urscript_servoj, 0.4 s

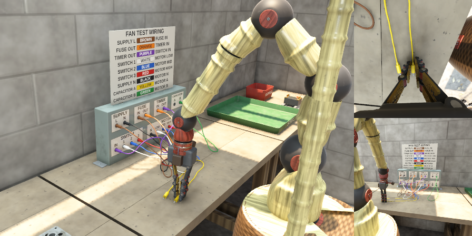R joints -11 -7 43 114 6 30 -96, 400 90 20, -2 5 -100, -98 -21 0, 11. Torso joints 129. Base. Camera -177 928 681, 55 -76 -35, -80 -60 4
servoj([-0.2002, -0.1183, 0.7574, 1.9867, 0.1000, 0.5215, -1.6730])
rq_move(235)
set_torso([0.129])
set_base([0.000, 0.000, 0.0000])

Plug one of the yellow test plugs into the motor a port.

servoj([-0.1341, -0.1993, 0.6902, 2.0151, 0.0963, 0.6257, -1.6939])
rq_move(255)
